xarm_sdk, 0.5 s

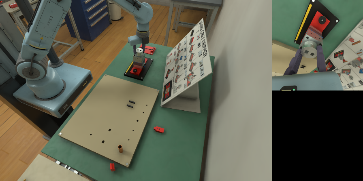R 464 366 106, 0 0 -100, 70 72 0, 41. Base. Camera 712 -303 602, -26 58 -77, 92 38 -2
arm.set_servo_cartesian([464.1, 365.7, 106.2, 179.9, 0.2, 135.9])
arm.set_gripper_position(486)
base.move(0.0, 0.0, 0.0)

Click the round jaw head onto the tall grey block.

arm.set_servo_cartesian([464.1, 365.7, 104.7, 179.9, 0.2, 135.9])
arm.set_gripper_position(663)
base.move(0.0, -0.2, 0.0)
